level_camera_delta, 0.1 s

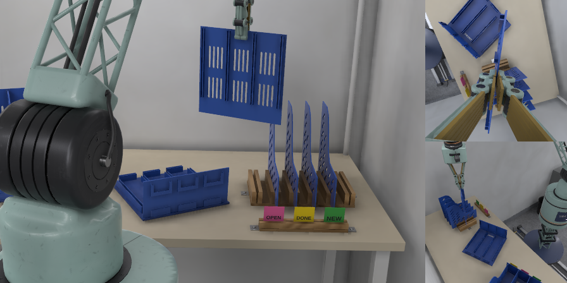R 84 238 1571, 0 100 2, 43 -2 90, 2. Base. Camera 693, 1 33 94, 100 -3 0

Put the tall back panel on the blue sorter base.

R454513512501480501498 B500500500
